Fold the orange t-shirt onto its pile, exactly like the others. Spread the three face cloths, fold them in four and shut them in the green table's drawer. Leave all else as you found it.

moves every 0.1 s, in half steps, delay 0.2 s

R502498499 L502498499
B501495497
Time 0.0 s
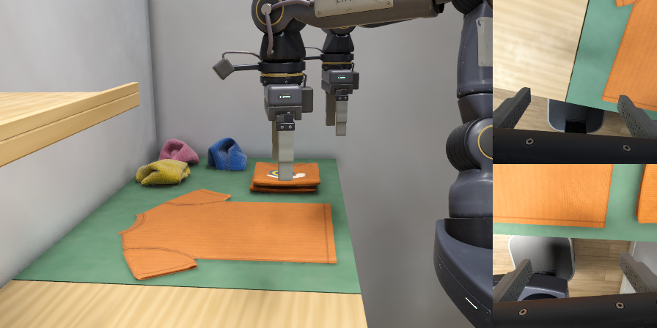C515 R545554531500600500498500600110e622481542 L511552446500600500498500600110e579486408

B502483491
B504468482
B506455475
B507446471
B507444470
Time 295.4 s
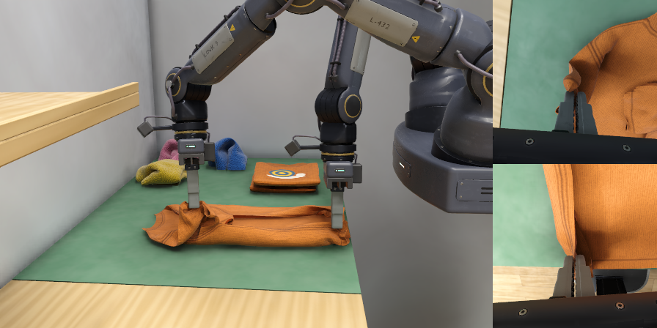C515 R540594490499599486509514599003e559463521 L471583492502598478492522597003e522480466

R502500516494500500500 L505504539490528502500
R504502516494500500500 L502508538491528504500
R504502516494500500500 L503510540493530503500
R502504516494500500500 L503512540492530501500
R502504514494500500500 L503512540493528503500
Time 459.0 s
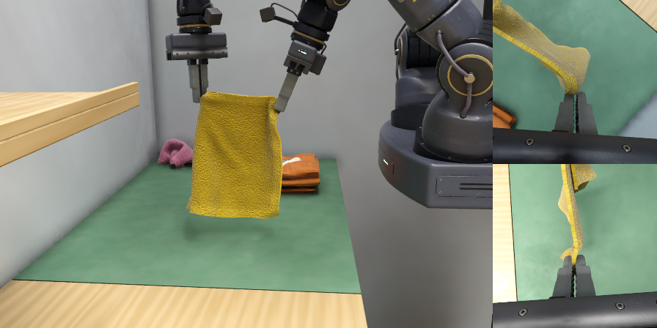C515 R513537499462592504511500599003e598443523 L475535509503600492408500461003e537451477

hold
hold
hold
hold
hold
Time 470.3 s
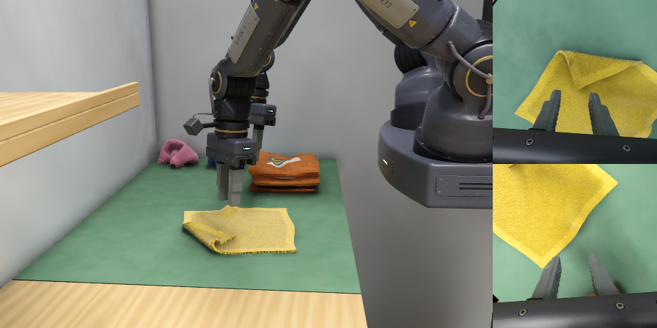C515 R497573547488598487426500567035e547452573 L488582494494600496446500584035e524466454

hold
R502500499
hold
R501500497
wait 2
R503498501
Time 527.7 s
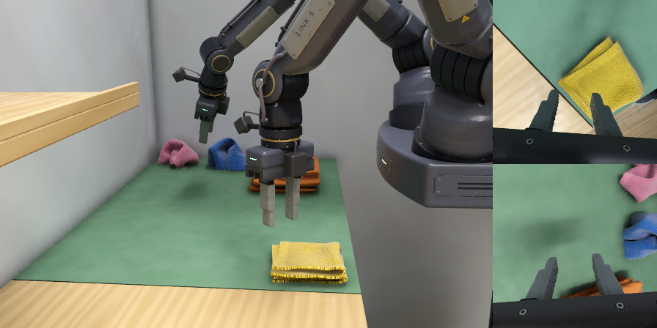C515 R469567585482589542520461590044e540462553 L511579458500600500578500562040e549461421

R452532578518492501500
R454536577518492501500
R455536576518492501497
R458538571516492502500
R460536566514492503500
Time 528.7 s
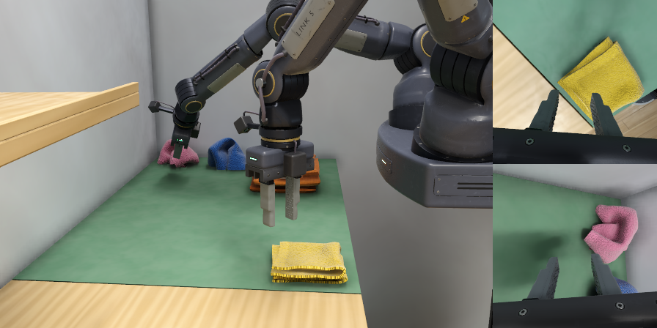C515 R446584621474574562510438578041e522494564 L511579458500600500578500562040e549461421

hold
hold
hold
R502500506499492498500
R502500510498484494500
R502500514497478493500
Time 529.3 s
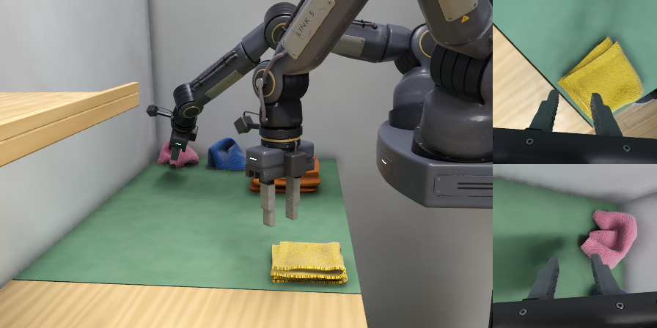C515 R444586624473572564509436576041e521499566 L511579458500600500578500562040e549461421

R502498514497474493500
R505500517496472491500
R502500516495470489500
R501500519495468489500
R502500521495466489500
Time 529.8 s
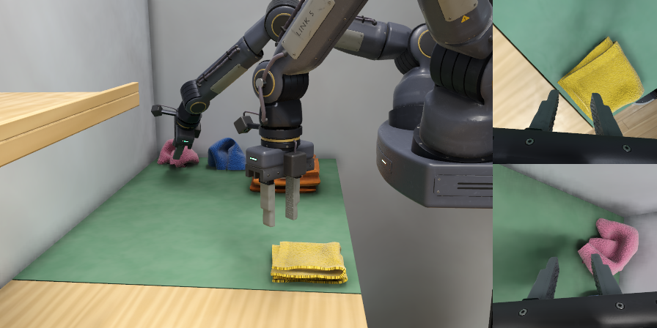C515 R444586628466576556489438578041e522494572 L511579458500600500578500562040e549461421

R504500520495468489500
R502500521495468489500
R499500520495470489500
R500500522497474488500
R502502521500478489500
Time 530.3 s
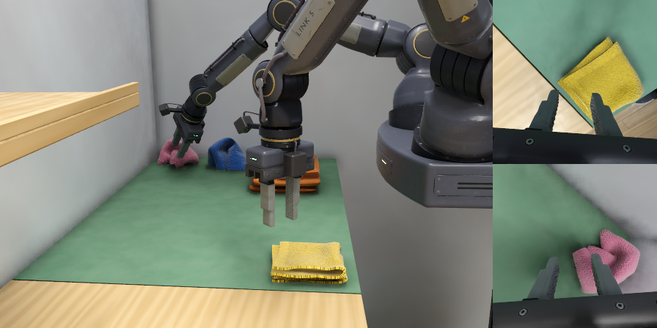C515 R444587633460582542460444572041e525489589 L511579458500600500578500562040e549461421

R498506522501482491500
R495526524501486491500
R491546525503488490497
R492552523503490490500
R492546518502492495500
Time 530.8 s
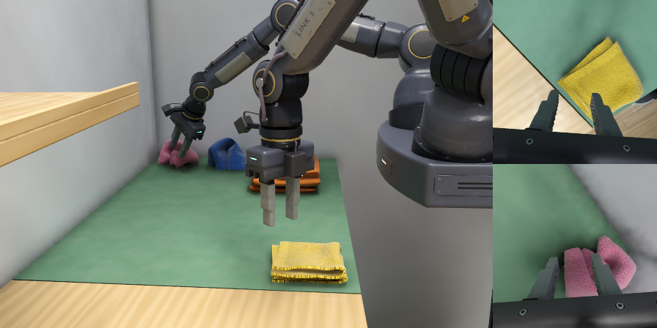C515 R443589639461586534441449563041e528494602 L511578458500600500578500562040e549461421

R496528510501494497500
hold
hold
hold
hold
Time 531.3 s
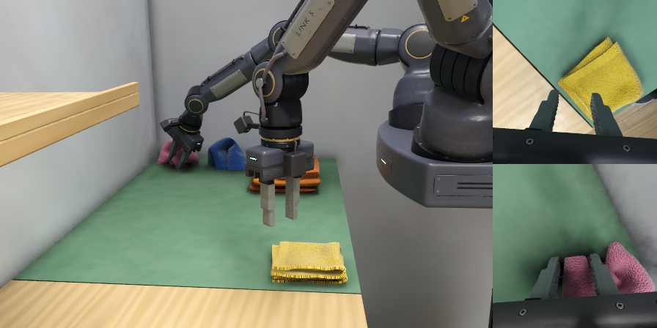C515 R441599643464587532434452558038e527507605 L511578458500600500578500562040e549461421

hold
R503498501500500500494
hold
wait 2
R502498499501500502494
hold
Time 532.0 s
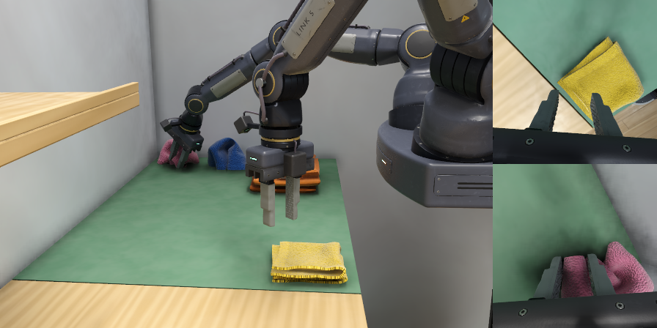C515 R441599643464587533435451558032e527507605 L511579458500600500578500562040e549461421

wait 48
R502498499500500500493
hold
hold
R502498499500500500504
hold
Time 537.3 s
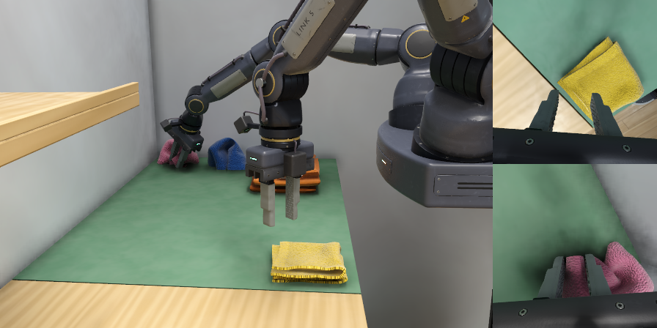C515 R441599643463587533435451558026e527507605 L511579458500600500578500562040e549461421

hold
R503498501500500500493
hold
hold
R504498498
R504498498500500500495
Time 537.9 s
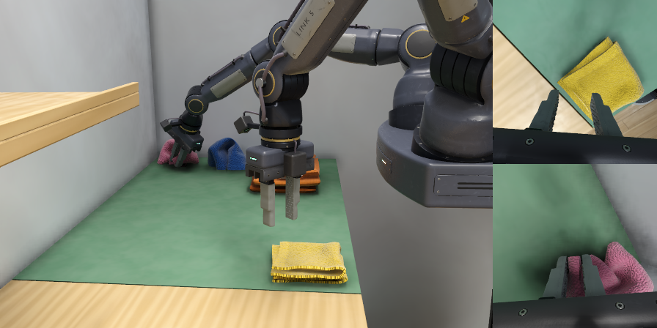C515 R441599643464587533435451558013e527507605 L511579458500600500578500562040e549461421

hold
hold
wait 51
R501480487
R502462473498502501500
R502446462
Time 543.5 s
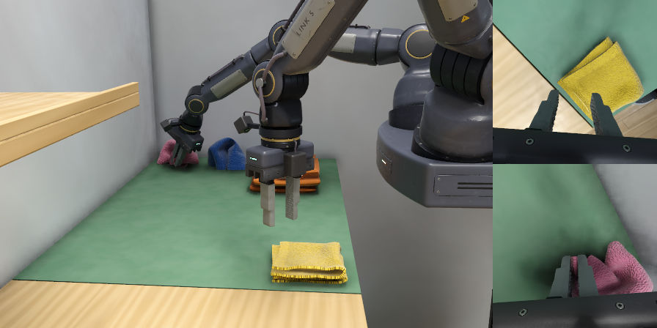C515 R441599643464587533435451558007e527507605 L511579458500600500578500562040e549461421

R503444460
R502438456
R504442455
R506446457499500498500
R506448457
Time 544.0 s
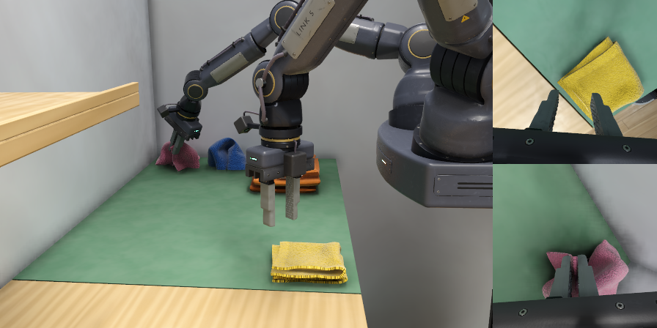C515 R441587634463587532435451559007e527493600 L511579458500600500578500562040e549461421

R506450457
R508450456
R508450456499500498500
R508450456
R509450453497500499500
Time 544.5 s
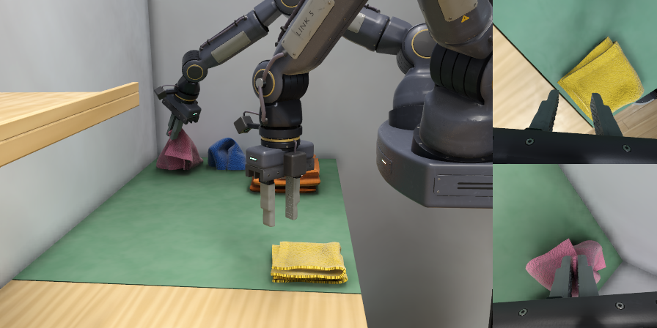C515 R442573622464588532435452559007e530480593 L511579458500600500578500562040e549461421

R512454454
R511454452499500498500
R513456452499500498500
R512458450
R513462452497500499500
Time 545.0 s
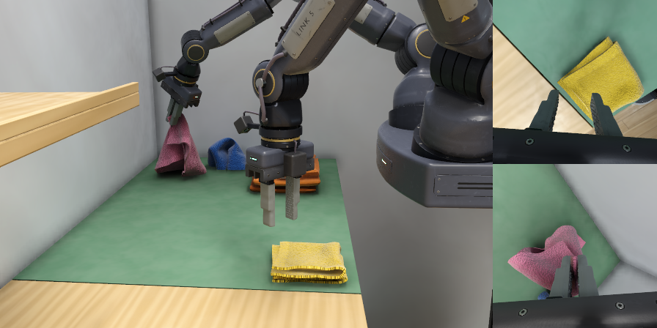C515 R444560609465588531434453559007e534470587 L511579458500600500578500562040e549461421

R515466451498500496500
R516464448498500496500
R518464448497500497500
R520466449
R521466446497500497500
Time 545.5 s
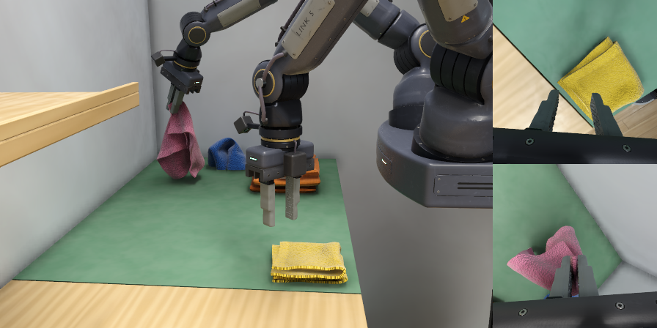C515 R447550596467589530433455560007e538463581 L511579458500600500578500562040e549461421

R524468447
R525468445497500497500
R526470446496500495500
R525472445496500495500
R525474445496500495500
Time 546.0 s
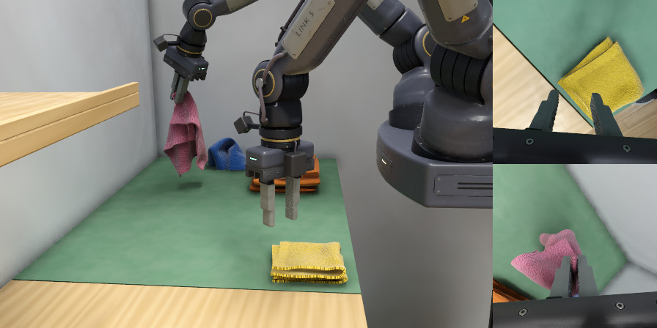C515 R453542581468591528433458561007e543457576 L511579458500600500578500562040e549461421

R526476442496500495500
R527478444496500495500
R526480442496500495500
R527482444496500495500
R528484441496500495500
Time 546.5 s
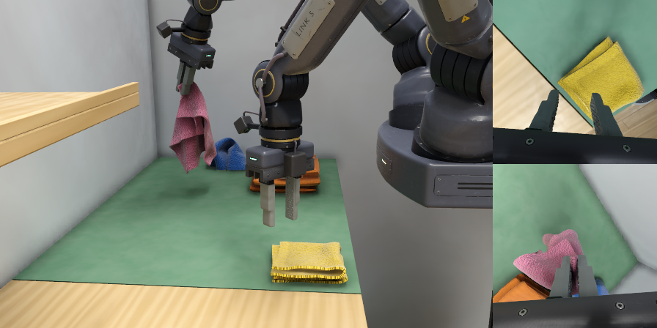C515 R459535566472593524431463562007e546453571 L511579458500600500578500562040e549461421

R530488436495500493500
R531490432493500494500
R531490432493500492500
R529490443495500493500
R522494459496500495500
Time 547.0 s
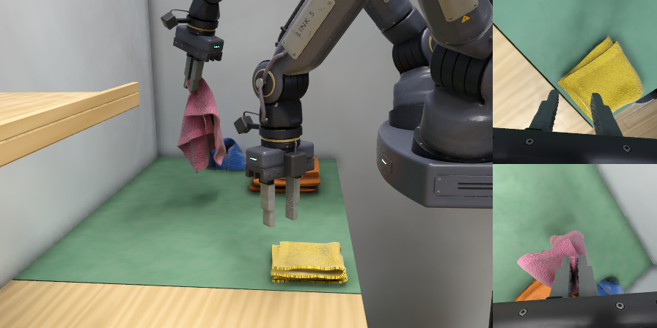C515 R466532549477595520429469564007e549451565 L511579458500600500578500562040e549461421

R513496478
R504498494
hold
hold
hold
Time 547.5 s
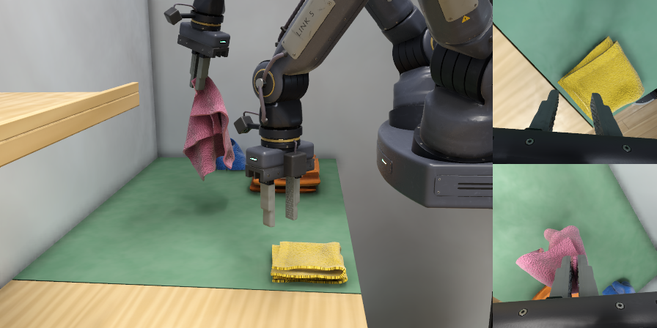C515 R470531539480596518428474565007e549451562 L511579458500600500578500562040e549461421

hold
R503498503
R504498505
hold
hold
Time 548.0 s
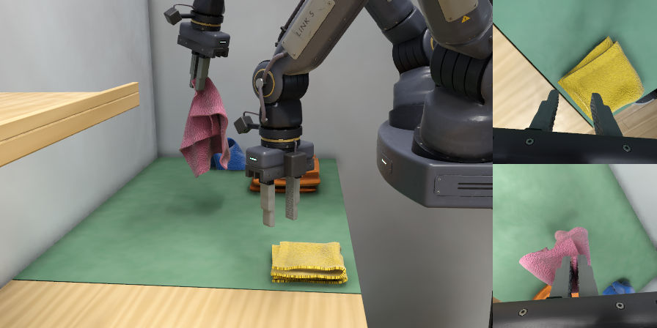C515 R470531539481597517428474565007e549451562 L511579458500600500578500562040e549461421

hold
hold
hold
hold
hold
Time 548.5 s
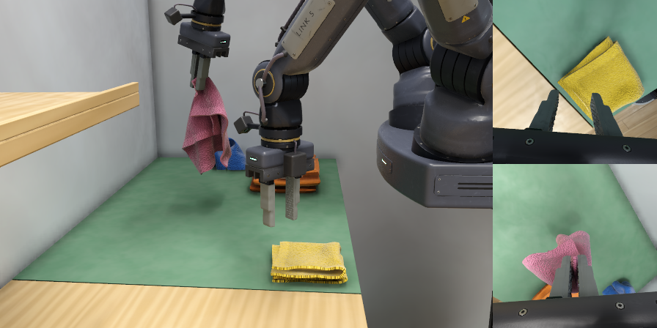C515 R470531540480597517428474565007e549450562 L511579458500600500578500562040e549461421

hold
hold
hold
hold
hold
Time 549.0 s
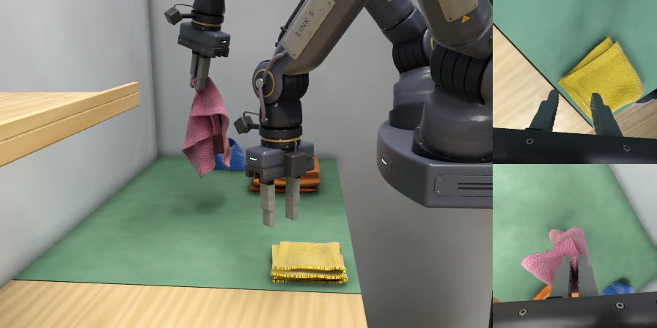C515 R470531540480597517428474565007e549450562 L511579458500600500578500562040e549461421

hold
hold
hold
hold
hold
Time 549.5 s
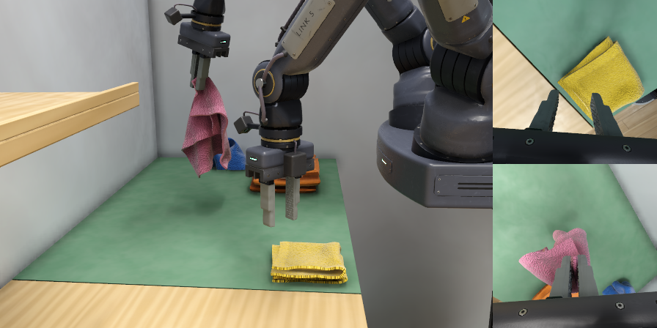C515 R470531540480597517428474565007e549450562 L511579458500600500578500562040e549461421

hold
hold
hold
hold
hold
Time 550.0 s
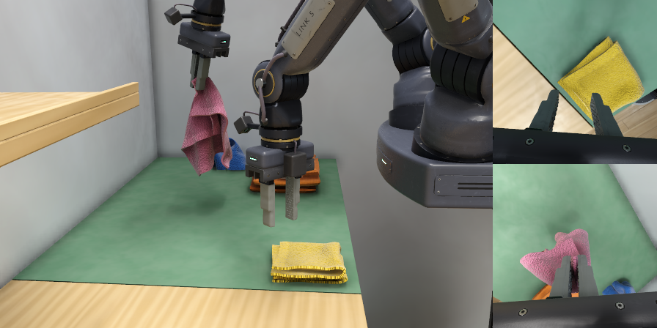C515 R470531540480597517428474565007e549450562 L511579458500600500578500562040e549461421

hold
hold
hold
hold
L496492510505504502500
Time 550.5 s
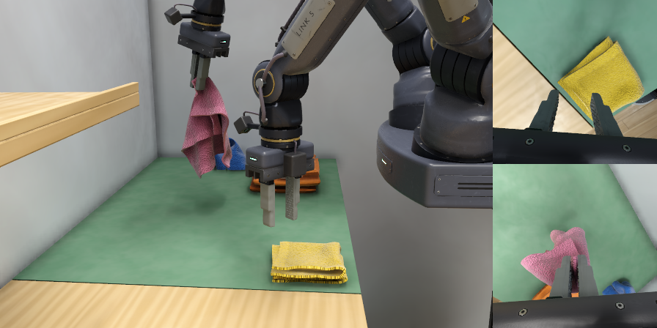C515 R470531540480597517428474565007e549450562 L511579458500600500578500562040e549461421

L489486520511510506500
L485480528515514509500
L483478533517516510497
L482476535517518510500
L478474537520520511500
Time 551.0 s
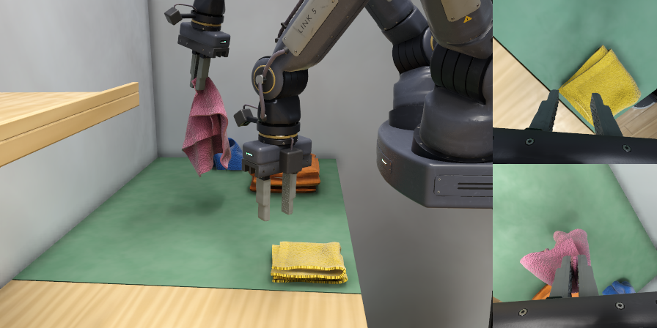C515 R470531540480597517428474565007e549450562 L509576461496600507582499557040e551461420

L477474539522520513497
L478474541522520513500
L477474544522520513500
L478474546523520510497
L478476548523518510500
